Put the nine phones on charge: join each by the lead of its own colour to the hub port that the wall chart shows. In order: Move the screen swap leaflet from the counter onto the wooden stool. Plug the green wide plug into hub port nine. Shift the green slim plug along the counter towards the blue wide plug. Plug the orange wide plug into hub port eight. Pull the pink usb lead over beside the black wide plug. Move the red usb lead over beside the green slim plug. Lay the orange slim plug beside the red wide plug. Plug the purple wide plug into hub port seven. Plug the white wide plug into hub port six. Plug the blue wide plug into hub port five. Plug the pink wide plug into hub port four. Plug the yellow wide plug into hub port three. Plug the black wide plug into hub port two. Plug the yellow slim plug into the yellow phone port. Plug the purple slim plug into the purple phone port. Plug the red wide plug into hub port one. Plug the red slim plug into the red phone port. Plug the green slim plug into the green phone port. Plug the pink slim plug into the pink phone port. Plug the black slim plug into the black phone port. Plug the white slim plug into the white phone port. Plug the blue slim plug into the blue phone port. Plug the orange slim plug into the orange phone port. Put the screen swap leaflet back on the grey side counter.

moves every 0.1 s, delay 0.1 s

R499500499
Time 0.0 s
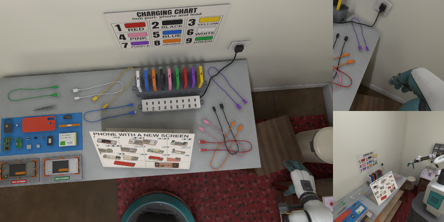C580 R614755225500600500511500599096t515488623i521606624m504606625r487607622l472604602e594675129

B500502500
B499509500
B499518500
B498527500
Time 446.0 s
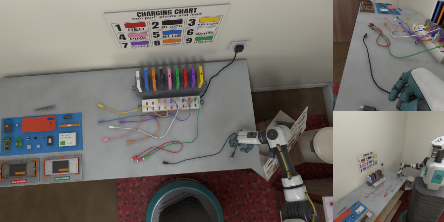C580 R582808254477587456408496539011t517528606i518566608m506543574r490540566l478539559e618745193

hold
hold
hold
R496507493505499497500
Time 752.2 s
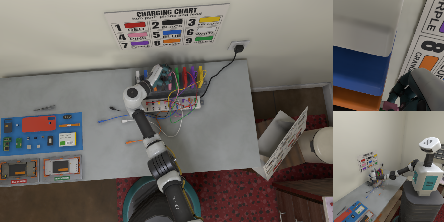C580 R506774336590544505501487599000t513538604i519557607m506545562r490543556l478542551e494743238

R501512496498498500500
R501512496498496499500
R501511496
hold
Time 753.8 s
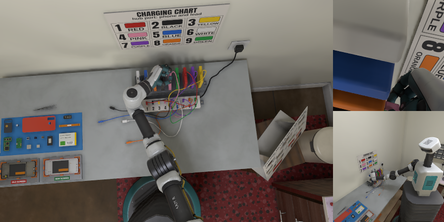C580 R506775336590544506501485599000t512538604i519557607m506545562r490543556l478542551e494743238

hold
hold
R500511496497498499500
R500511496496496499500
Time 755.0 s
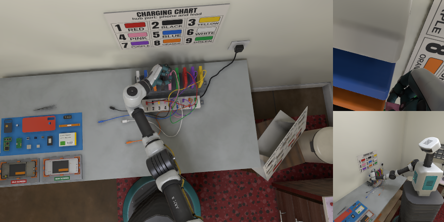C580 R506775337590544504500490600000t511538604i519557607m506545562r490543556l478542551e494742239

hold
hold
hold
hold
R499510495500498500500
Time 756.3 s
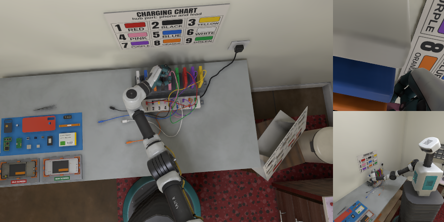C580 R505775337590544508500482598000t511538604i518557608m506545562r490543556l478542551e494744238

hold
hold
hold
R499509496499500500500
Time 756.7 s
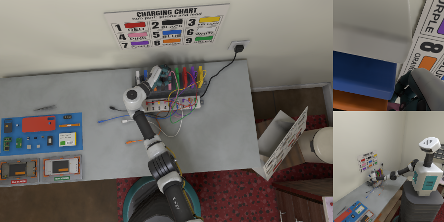C580 R505775337590544509499482598000t511538604i518557608m506545562r490543556l478542551e495745237

R499508496499500503500
R499507496498500506500
R499507496498499508500
R499507497498499509500
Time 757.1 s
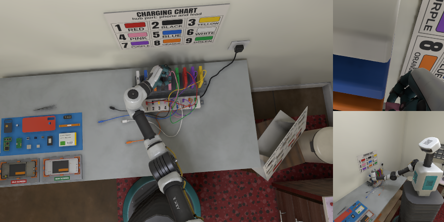C580 R505775337587549508500483598000t511538604i518557608m506545562r490543556l478542551e496746237

R499506497498500509500
R498506497498500508500
hold
R498506496
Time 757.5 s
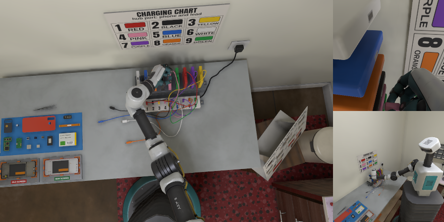C580 R505775337580559508502484599000t511538604i518557608m506545562r490543556l478542551e498747236

hold
hold
R498504497500500496500
R499502498500500492500
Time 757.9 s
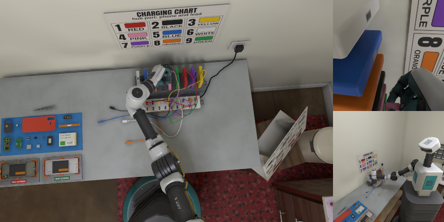C580 R505775337580559508502484599000t512538604i518557608m506545562r490543556l478542551e498748236

R499501498500499489500
R498500498500499489500
Rt507514492i503484490m500499503r500499502l500499501
Rt506504498i501495496m500498507r500498505l501498506
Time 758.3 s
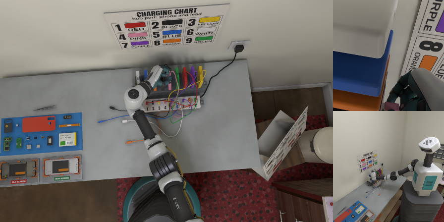C580 R505774337588547509499484599000t513538605i518557608m506545562r490543556l478542551e496746236

Rt505495502i499504500m500500508r500496507l501498505
Rt505494502i499505500m500500509r500498507
Ri499505500m500500502l500500502
Rm500500502r500501503
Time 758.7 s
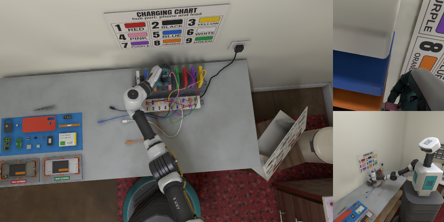C580 R505775336588547509499484599005t518532606i518561608m506544572r490540564l479539556e496746236

Ri499500500m500500502r500500502l500500502
Rt499501500i500499500m500500502
Rm500500502l500500502
hold
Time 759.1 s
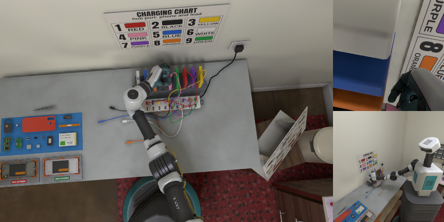C580 R505775336588547509499484599007t518532607i518563608m506544574r490540566l478539558e496746236

Rt500499500i500501500
R501499499499500505500
R502497499498500510500
R503497499497500513500
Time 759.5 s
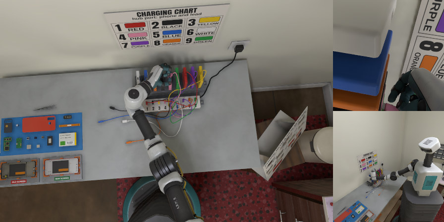C580 R506774336584553508500485599007t517531607i518563608m506544575r490540566l478539559e497747236

R504497499497500514500
R505497499497500514500
R505497500497499513500
R504498500496499513500
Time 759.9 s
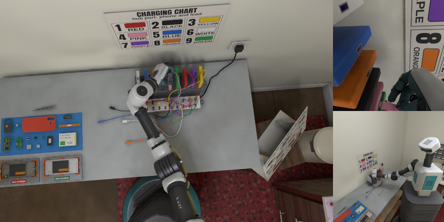C580 R507774336574567506502489599008t517531607i518563608m506544575r490540566l478539559e500748236

R504500499497500512500
R503500499498500508500
hold
hold
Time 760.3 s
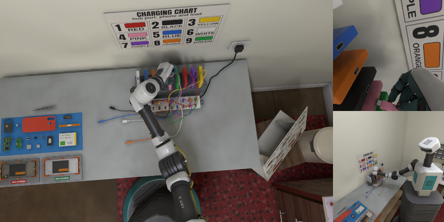C580 R508774337563577504502493600008t517531607i518563608m506544575r490540566l478539559e505749237

R499500499
hold
hold
hold
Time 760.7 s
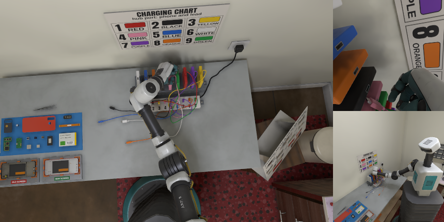C580 R508774337563577504502493600008t517531607i518563608m506544575r490540566l478539559e505749237

hold
hold
hold
hold
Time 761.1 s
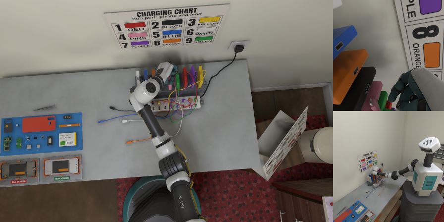C580 R508774337563577504502493600008t517531607i518563608m506544575r490540566l478539559e505749237

hold
hold
hold
hold
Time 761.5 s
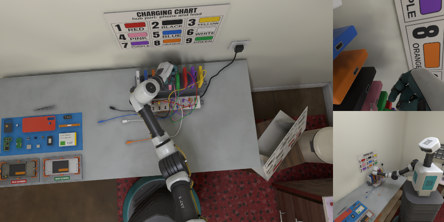C580 R508774337563577504502493600008t517531607i518563608m506544575r490540566l478539559e505749237

hold
hold
hold
hold
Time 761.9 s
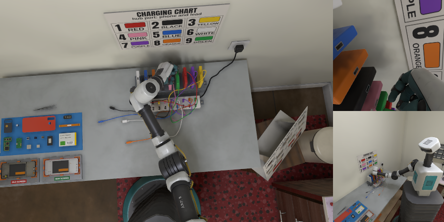C580 R508774337563577504502493600008t517531607i518563608m506544575r490540566l478539559e505749237

hold
hold
hold
hold
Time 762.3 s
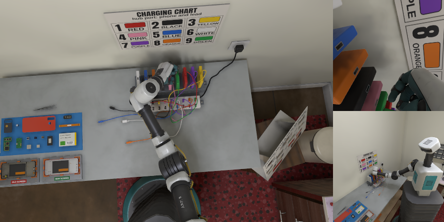C580 R508774337563577504502493600008t517531607i518563608m506544575r490540566l478539559e505749237

hold
hold
hold
hold
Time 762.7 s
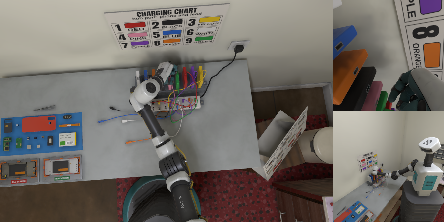C580 R508774337563577504502493600008t517531607i518563608m506544575r490540566l478539559e505749237

hold
hold
hold
hold
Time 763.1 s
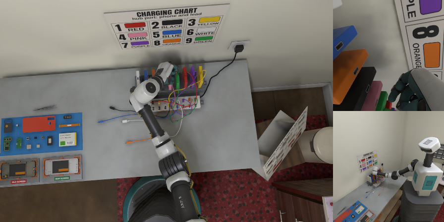C580 R508774337563577504502493600008t517531607i518563608m506544575r490540566l478539559e505749237

R499495499t500498500i500502500
R498490498500500501500
R497490497499497502500i500501500
R497495496497494503500
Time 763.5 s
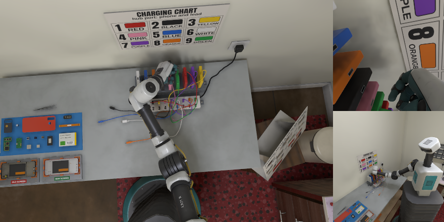C580 R507771336563578504502493600010t517529607i518565608m506544575r490540566l478539559e505748237

R495498494494488505500
R493499491492483507500
R493501489489478510500
R492501488487476511500
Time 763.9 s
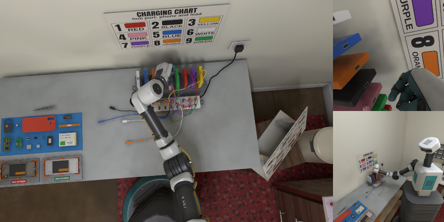C580 R505771334555583508483502598010t518529607i518565608m506544575r490540566l478539559e509751236

R491500489488477511500
R492500490490480510500
R495500493492485507500
R496501495494490505500
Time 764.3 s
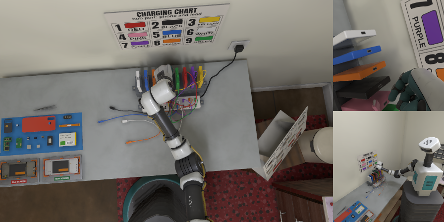C580 R501771330539592509452512587010t518529607i518565608m506544575r490540566l478539559e520751236

R497501497497495503500
R499500498
hold
hold
R499501498504497504500t500501499i500499499
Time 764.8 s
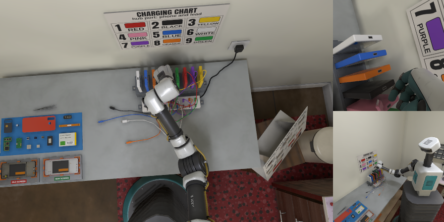C580 R500771329536593508446514583010t518529607i518565608m506544575r490540566l478539559e523750237

R498502497507495508500t500501500i500499500
R500503496506495508500
R500504497505496506500
R500507499
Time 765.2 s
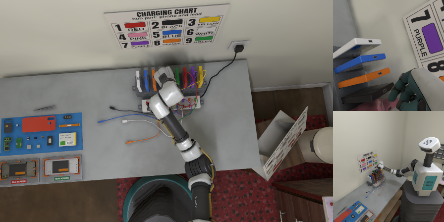C580 R500772329526595517440503580009t518530607i518564608m506544575r490540566l478539559e533752233

R501510500
R502510501500500501500
R502509501
R502507500
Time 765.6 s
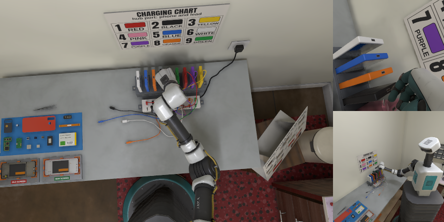C580 R500775329524595519439500579009t518530607i518564608m506544575r490540566l478539559e534753232

R501505500
hold
hold
hold
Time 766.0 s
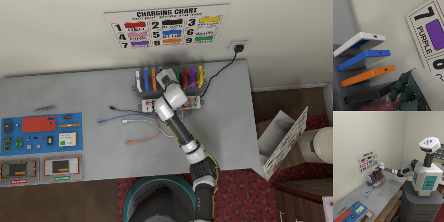C580 R501777330524595519439500579009t518530607i518564608m506544575r490540566l478539559e535753232

R499501500
R499502500500500499500t500504500i500495500
hold
Ri501495500
Rt500502500i501495500
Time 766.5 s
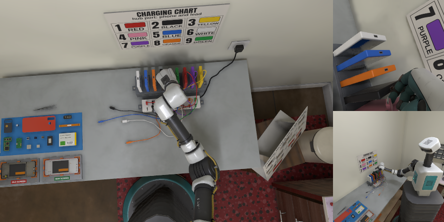C580 R501778330525595519439500579003t518533607i518560608m506544575r490540566l478539559e534753232

Ri500497500
Rt500501498i500497497m500500499r500500499
Rt501505496i501493495m500500497r500500497l501500498
Rt501509495i502491494
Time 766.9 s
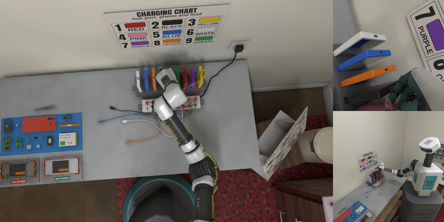C580 R501778330525595519439500579002t517533606i518558607m506544574r490540566l478539559e534753232

Rm500500497r500500497l501501497
Rt501509496i502490495m500500497r500500497
Rm500500497r500500497l500500498
Rm500500497r500500497l500500498
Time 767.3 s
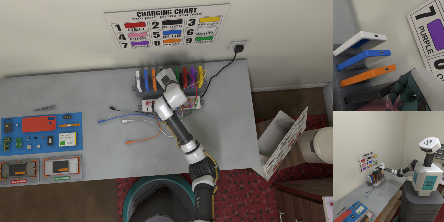C580 R501778330525595519439500579001t518535605i519557607m507544570r490540562l479540556e534753232

Rm500500497r500500497l500500498
hold
Rm500500497r500501498l500501498
hold
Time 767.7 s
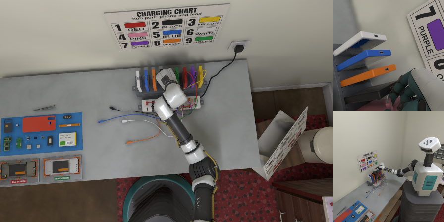C580 R501778330525595519439500579001t518535605i519557607m507544567r490540559l479540554e534753232

R500498499m500500497r500501498l500501498
R500495499
R500493499
R500493499m500501499r499502499
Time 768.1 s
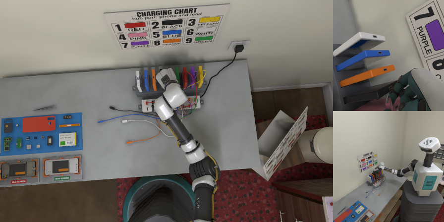C580 R501776330525595519439500579001t518535605i519557607m507544563r491541557l478542552e534753233

R500492498
R500490496
R499490494
R499490494
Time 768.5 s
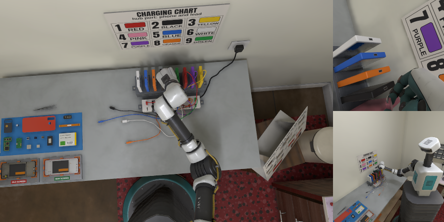C580 R501773329525595519439500579001t518535605i519557607m507545563r490542556l478542551e535752233

R499493496
hold
hold
hold
hold
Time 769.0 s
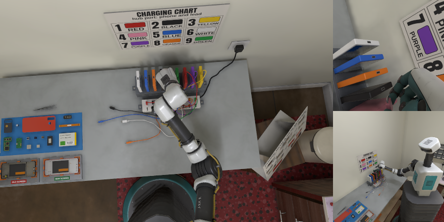C580 R501770328525595519439500579001t518535605i519557607m507545563r490542556l478542551e536752233

R498497489500501500500
R497493480500502501500
R496493474499502502500
R494495472499501502500
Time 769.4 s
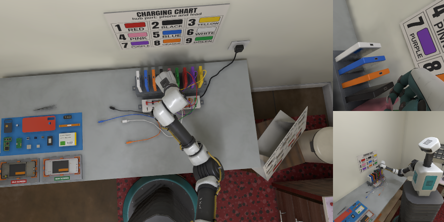C580 R500768322524595518441500580001t518535605i519557607m507545563r490543556l478542551e540753230

R490500469498502502500
R487505467498502503500
R485507466498502503500
R485508467498503503500
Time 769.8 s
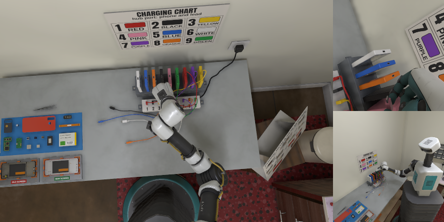C580 R496769310521597516442499582001t518535605i519557607m507545563r490543556l478542551e542756226

R488512468497504504500
R491517470497504505500
R493521470496505506500
R494522470496506506500
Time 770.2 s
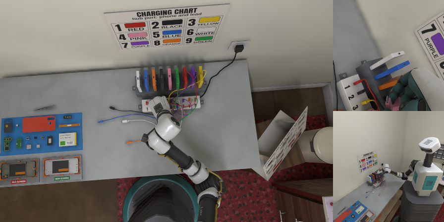C580 R491774297515598511447498585001t518535605i519557607m507545563r490543556l478542551e541762217

R494522470496506507500
R494522470496505507500
R494522471496505506500
R494522472496505506500t500508497i502489494
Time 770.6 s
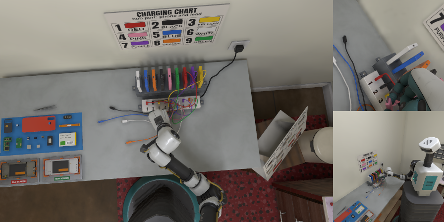C580 R488783284506600505454498589001t518535605i519557607m507545563r490543556l478542551e542767205

R492523476497505506500
R490525481497505506500
R487527485497504505500
R485528488497504504500
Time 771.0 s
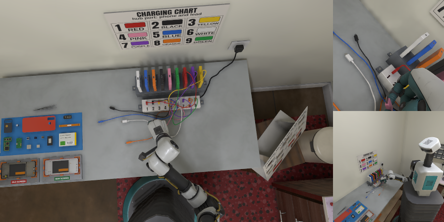C580 R484793275497600500461499592001t518535605i519557608m507545563r490543556l478542551e540771192

R484527490498504504500
R485526491498503504500
R489522493499502503500
R493519495499502502500
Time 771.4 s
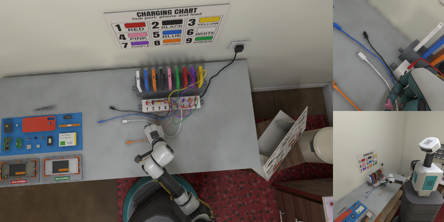C580 R478804271492600497466500594001t518535605i519557608m507545563r490543556l478542551e532774184

R495516497
R496514498
R496513498
R497512498
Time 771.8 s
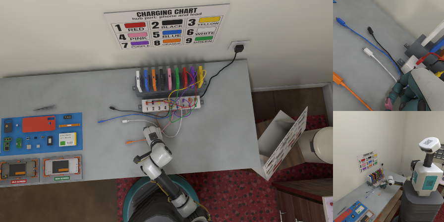C580 R476810270490599497467500594001t518535606i519557608m507545563r490543556l478542551e529775180

R498508499
hold
hold
hold
hold
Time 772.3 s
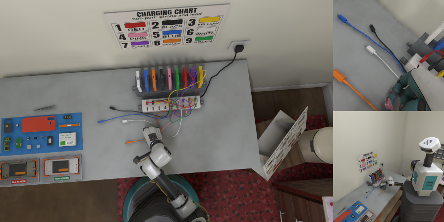C580 R476813270490599497467500594001t518535606i519557608m507545563r490543556l478542551e528775179

hold
R499501500
hold
hold
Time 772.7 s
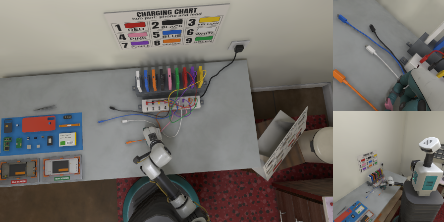C580 R475813270490599497467500594001t518535606i519557608m507545563r490543556l478542551e528775179

R499501500
hold
R499502500t501507498i502490494l500500499
R497506499501503503500t501506498i502491494
R495509497501506506500t501505499i501492495
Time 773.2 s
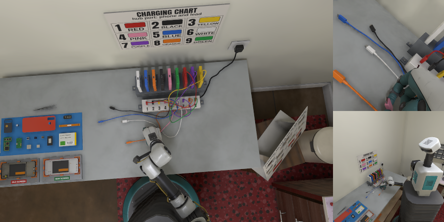C580 R475813270490599497467500594001t518535606i519557608m507545563r490543556l478542551e528775180

R494510497500508508500t500505499i499493496
R493508498499508507500t500504498i499494496
R493507498498506507500
R492505497498505507500i501495497
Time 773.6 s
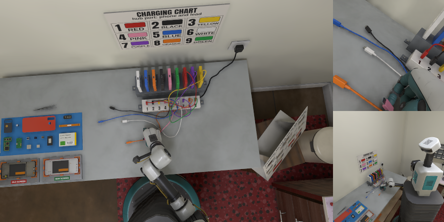C580 R473816269481598498477497597002t518533607i519556608m507545563r490543556l478542551e527775177

R493505497498503508500t501504498
R493505498499501509500i501496498
R494504498499499509500
R494503498498499509500
